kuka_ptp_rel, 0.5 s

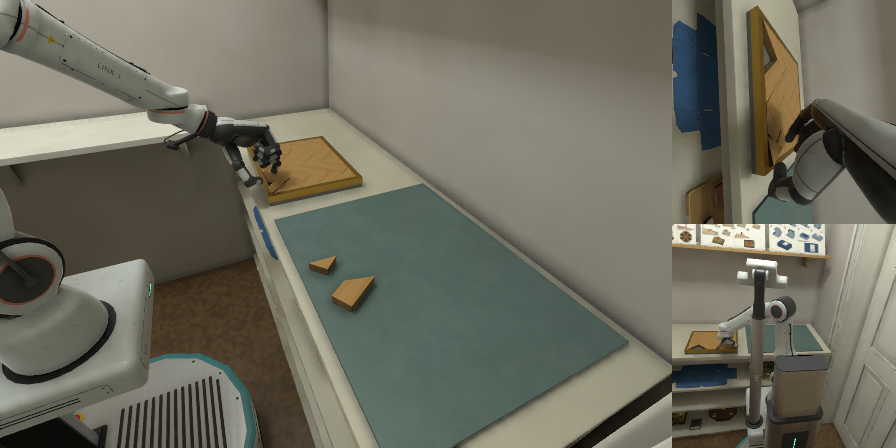R joints -47 1 127 -84 41 41, 521 270 904, 39 -46 -79, 77 64 1, 25, tips 23 34 155, 24 99 157, 8 61 105, -14 57 94, -30 55 85. Torso joints 404. Base. Camera 398 -493 1326, 31 73 -61, 92 -39 0

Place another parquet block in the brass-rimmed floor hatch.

PTP_REL {A1 0.22, A2 0.46, A3 0.06, A4 -0.68, A5 -0.35, A6 0.87}
GRIP(25.5)
